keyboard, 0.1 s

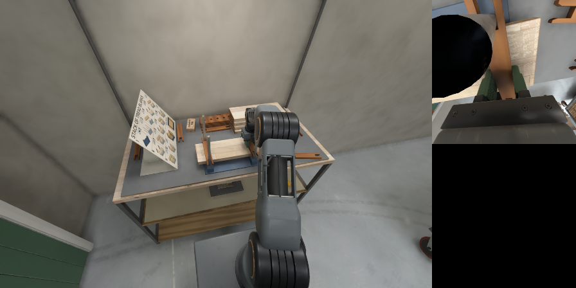R 188 631 622, 7 100 1, 98 -7 20, 31. Base. Head -12 46. Camera 727, 0 72 70, 100 0 0

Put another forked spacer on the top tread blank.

> x31
